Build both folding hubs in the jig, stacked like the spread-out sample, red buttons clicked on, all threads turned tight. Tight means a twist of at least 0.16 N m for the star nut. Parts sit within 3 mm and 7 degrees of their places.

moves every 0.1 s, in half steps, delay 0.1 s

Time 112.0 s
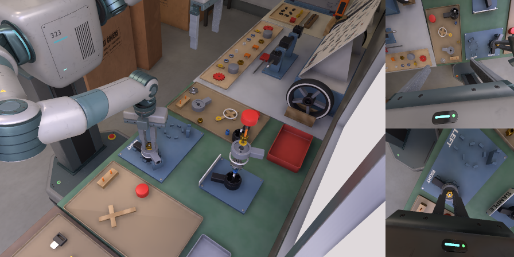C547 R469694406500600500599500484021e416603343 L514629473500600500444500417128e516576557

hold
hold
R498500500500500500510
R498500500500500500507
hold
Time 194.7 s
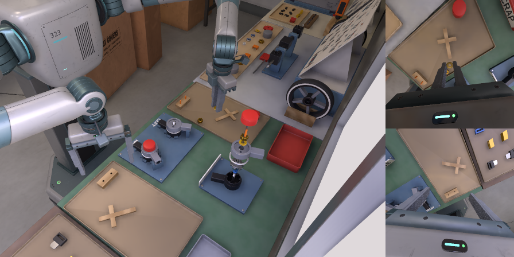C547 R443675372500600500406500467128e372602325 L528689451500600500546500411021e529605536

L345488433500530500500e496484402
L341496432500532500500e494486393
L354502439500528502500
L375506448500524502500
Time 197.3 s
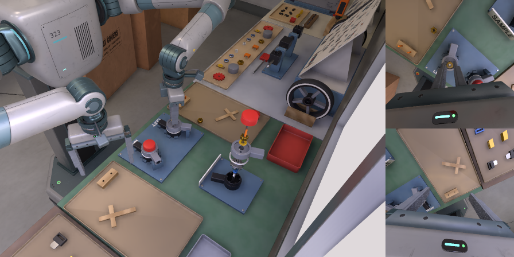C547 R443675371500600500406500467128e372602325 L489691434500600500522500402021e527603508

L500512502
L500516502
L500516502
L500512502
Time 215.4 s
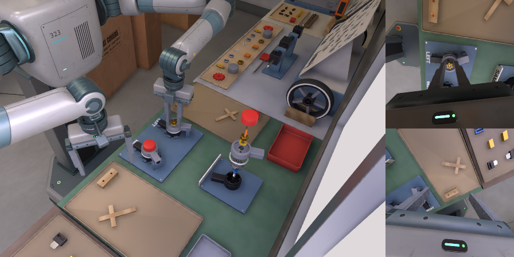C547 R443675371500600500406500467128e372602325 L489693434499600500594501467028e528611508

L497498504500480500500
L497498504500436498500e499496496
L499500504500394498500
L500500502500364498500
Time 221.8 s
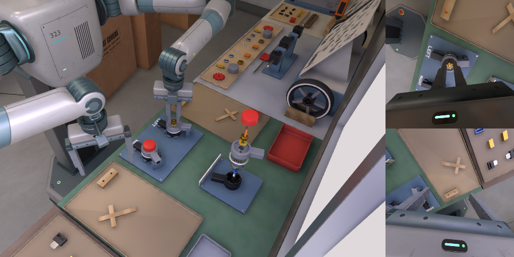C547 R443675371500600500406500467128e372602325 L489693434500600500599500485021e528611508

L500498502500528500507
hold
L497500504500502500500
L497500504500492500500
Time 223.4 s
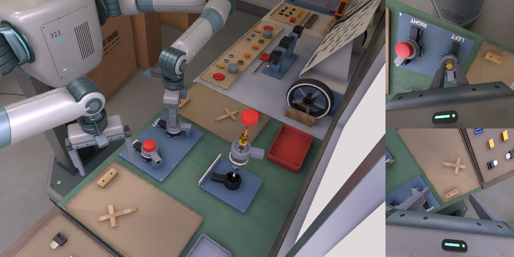C547 R443675371500600500406500467128e372602325 L489693435500600500500500600028e528609508

L500498502500344500500
L500498502500346500500
L500498502500346500500
L500498502500346500500e499496496
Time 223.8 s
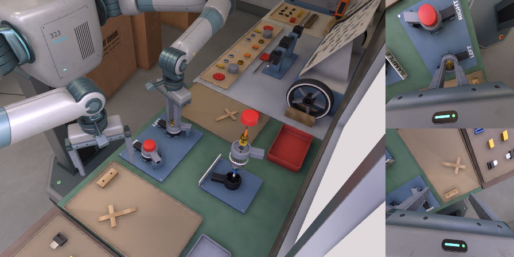C547 R443675371500600500406500467128e372603325 L489693435500600500426500567028e528608508

L500498502500346500500
L498498502500346500500
L498498502500344500500e497492493
L498500502500344500500
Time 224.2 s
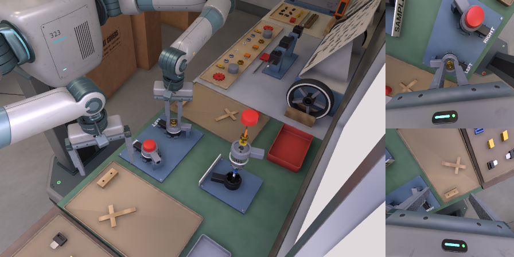C547 R443675371500600500406500467128e372602325 L489693434500600500402500481028e527607508

L500498502500344500500
L499498504500346500500e498494498
L500498502500346500500
L500498502500346500500
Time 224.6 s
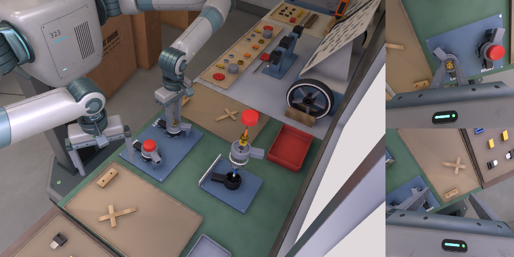C547 R443675371500600500406500467128e372602325 L489693435500600500440500420028e527606508

L500498502500348500500e498492498
L500498502500382500500
L500498502500428500500
hold
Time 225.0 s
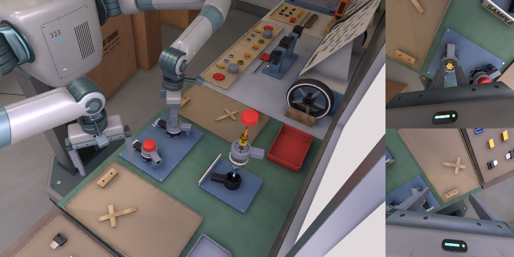C547 R443675371500600500406500467128e372602325 L489693434500600500510500401028e527605507

hold
hold
hold
L497498504500500500487
hold
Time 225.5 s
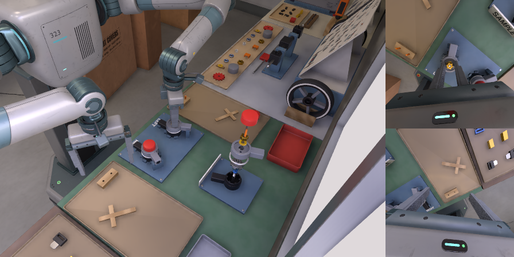C547 R443675371500600500406500467128e372602325 L489693434500600500518500402028e527604507

hold
hold
L500498502500502500500
L500498502500536500492
L500498502500582500500
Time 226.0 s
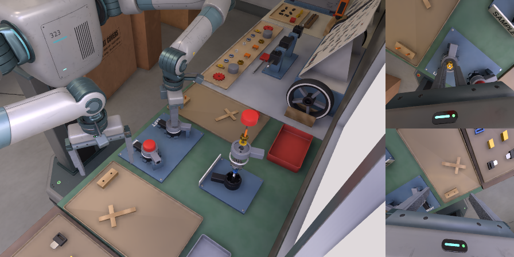C547 R443675371500600500406500467128e372602325 L489693435500600500518501402021e527604507

L500500502498622500500e502510502
L500500502500644500500
L500500502500650500500
L500500502500654500500e502510500
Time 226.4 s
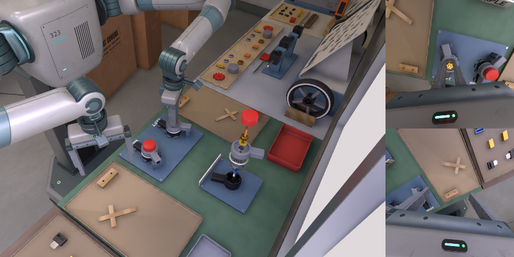C547 R443675371500600500406500467128e372602325 L489693435500600500467500406021e527605507

L500500502500654500500
L500498502500654500500
L500498502500654500500e500508498
L500498502500656500500
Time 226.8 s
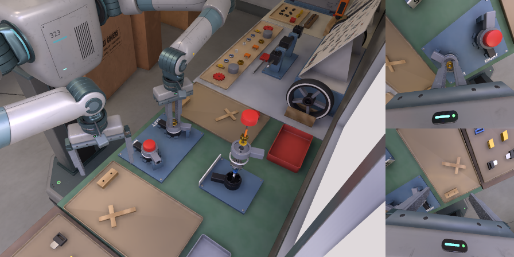C547 R443675371500600500406500467128e372602325 L489693434500600500408500460021e527607508

L500500502500656500500
L500500502500656500500e502504502
L500500502500654500500
L500500502500654500500
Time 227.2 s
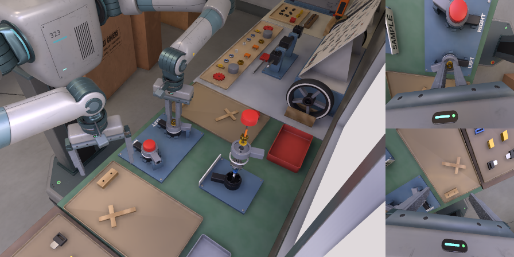C547 R443675371500600500406500467128e372602325 L489693434500600500413500550021e527608508

L500500502500654500500
L500500502500654500500e500508498
L500500502500654500500
L500500502500656500500
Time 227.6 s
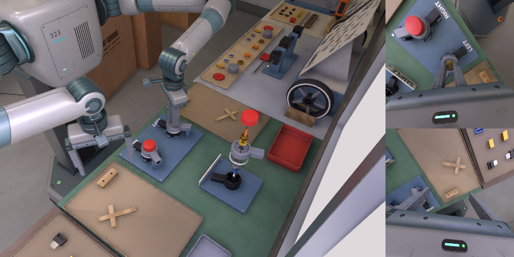C547 R443675371500600500406500467128e372602325 L489693434500600500468500595021e528609508

L500500502500656500500
L500500502500656500500e502506502
L500500502500654500500
L500500502500654500500
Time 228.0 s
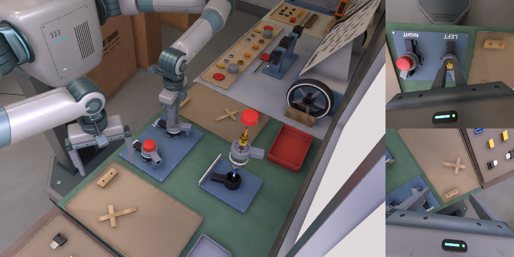C547 R443675371500600500406500467128e372602325 L489694434500600500549500587021e528610508

L500498502500654500500e499504496
L500498502500654500500
L500498502500654500500
L498498502500626500500
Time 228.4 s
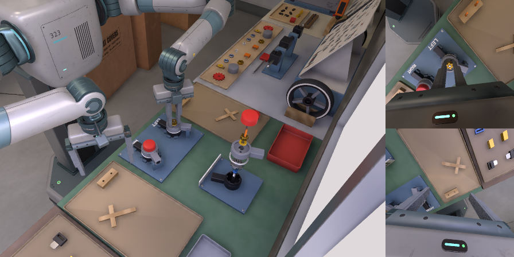C547 R443675371500600500406500467128e372602325 L489694434500600500597500523021e528610508

L498498502500582500510
L497498504500540500507
hold
L500500502500476500500e500494500
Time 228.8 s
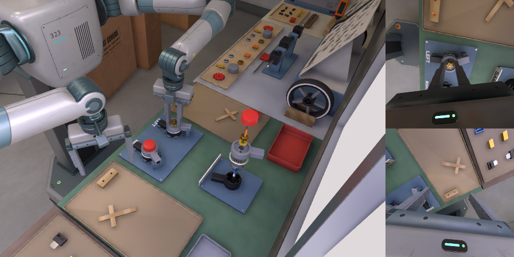C547 R443675371500600500406500467128e372602325 L489694434500600500595500469030e528611508

L500500502500428500500
L500498502500384500500
L500498502500360500500
L500498502500350500500e500496500
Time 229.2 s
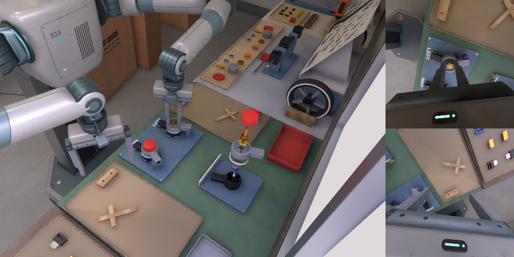C547 R443675371500600500406500467128e372602325 L489694435500600500600500495028e528610508

L500498502500346500500
L498498502500346500500
L498498502500346500500
L498500502500346498500e499494496
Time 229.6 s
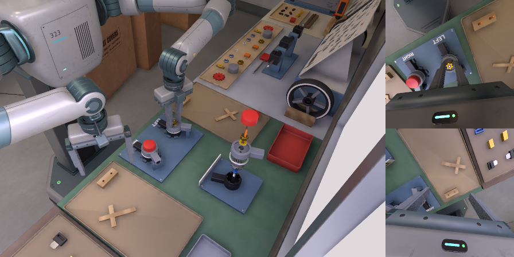C547 R443675371500600500406500467128e372602325 L489694435500600500572500569028e528610508

L500500502500344498500
L500498502500344498500
L500498502500344500500
L500498502500346500500e500496500
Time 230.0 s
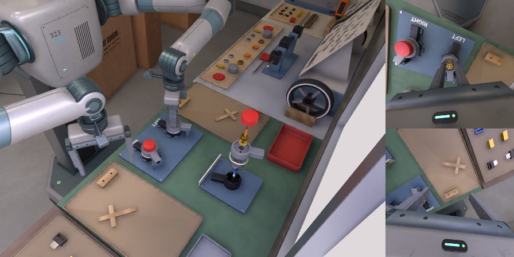C547 R443675371500600500406500467128e372602325 L489694434500600500497500600028e528609508

L499498504500346500500
L499498504500346498500
L498498502500346498500e499494496
L500498502500346500500
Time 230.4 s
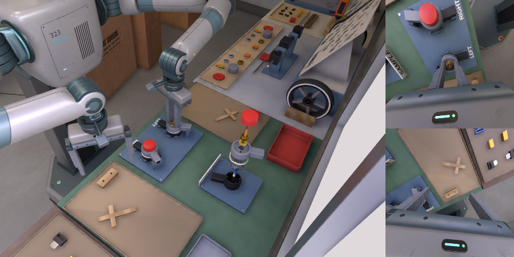C547 R443675371500600500406500467128e372602325 L489694435500600500425500566028e528608508

L500498502500344500500e498492498
L500498502500344500500
L500498502500344500500
L498500502500346500500e498492498
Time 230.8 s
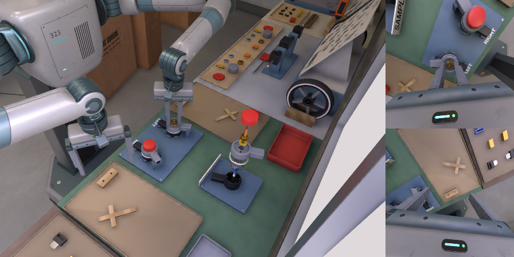C547 R443675371500600500406500467128e372602325 L489694435500600500401500488028e527607508

L500500502500346500500
L500498502500346500500
L500498502500346498500
L498498502500346498500e499492496
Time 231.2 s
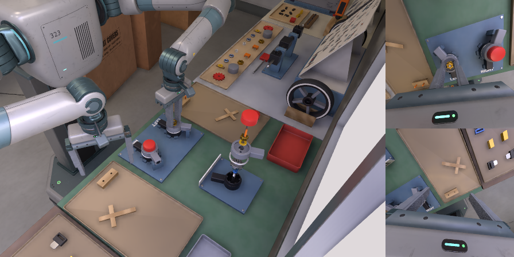C547 R443675371500600500406500467128e372602325 L489694435500600500442500419028e527606507

L498498502500366500500
L498498502498408500500
hold
hold
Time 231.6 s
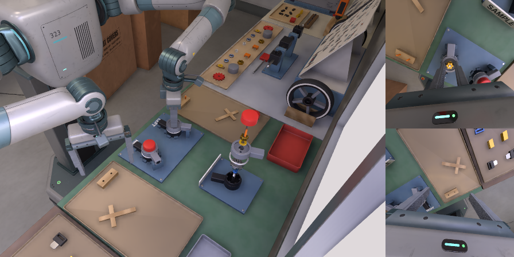C547 R443675371500600500406500467128e372602325 L489694434500600500511500401028e527605507

hold
hold
hold
L500498502500480500500
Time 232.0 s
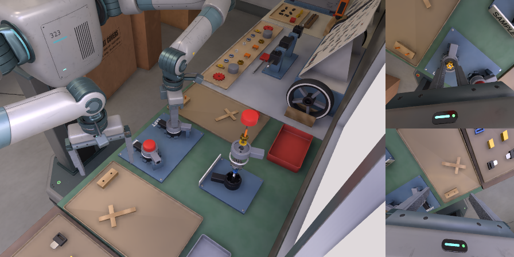C547 R443675371500600500406500467128e372602325 L489694434500600500519500402028e527605507

L500498502500462500487
L500498502500462500500
hold
hold
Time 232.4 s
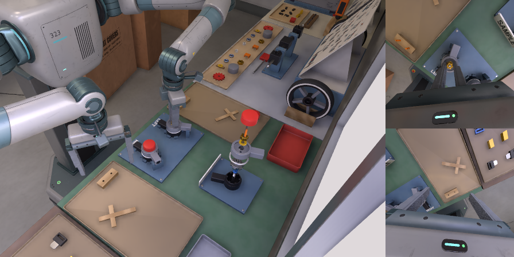C547 R443675371500600500406500467128e372602325 L489694434500600500534500406021e527605507

L500498502500504500500
L500498502500546500492
L500498502500592500500e500506498
L497498504500628500500
